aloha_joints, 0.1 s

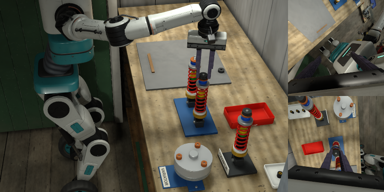R joints 122 56 -113 56 -78 103 -74, 502 -524 258, 0 0 -100, -94 33 0, 28. L joints 144 35 -96 88 -20 104 -145, 276 92 466, -28 -31 -91, -51 -76 42, 128. Torso joints 345. Base. Camera 77 -1685 1124, 14 77 -62, 98 -18 -1
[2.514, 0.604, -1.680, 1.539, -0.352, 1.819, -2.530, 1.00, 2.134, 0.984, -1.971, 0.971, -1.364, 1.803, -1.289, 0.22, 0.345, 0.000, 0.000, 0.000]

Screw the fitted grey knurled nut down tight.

[2.515, 0.602, -1.679, 1.535, -0.352, 1.821, -2.530, 1.00, 2.145, 0.977, -1.996, 0.964, -1.351, 1.796, -0.822, 0.00, 0.344, 0.000, 0.000, 0.000]
